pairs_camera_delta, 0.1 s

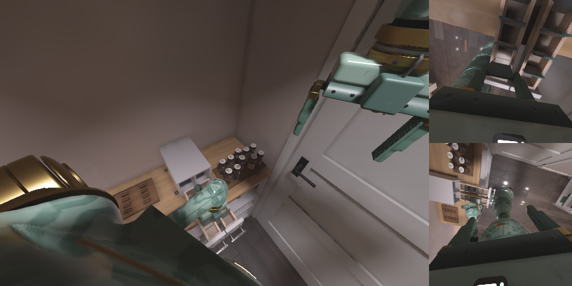R 210 -7 246, 0 71 70, 85 37 -37, 110. L -22 321 612, -13 76 64, 83 -27 48, 55. Base. Head 32 45. Camera 1660, 0 -71 -70

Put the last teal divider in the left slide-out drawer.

R: position x=+0 y=+0 z=+0 | L: position x=+1 y=+1 z=+0 rotation rx=+0.0 ry=+0.4 rz=+0.4 grip=-8 | base forward=+0 left=+0 turn_left=+0.0
